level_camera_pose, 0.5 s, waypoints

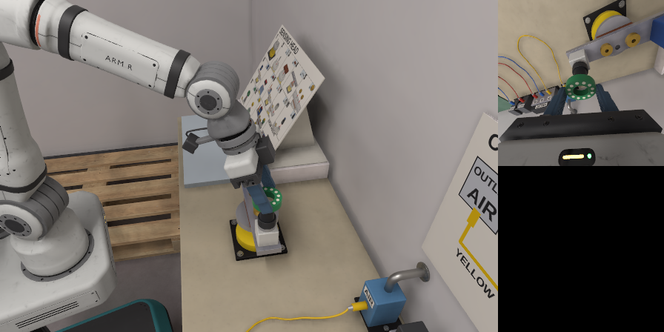R 26 449 472, 37 93 -5, 13 0 99, 54. Camera 673, -1 63 78, 100 2 0
R507612368537593495513500599054

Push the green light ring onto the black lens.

R507614368537593495513500599044
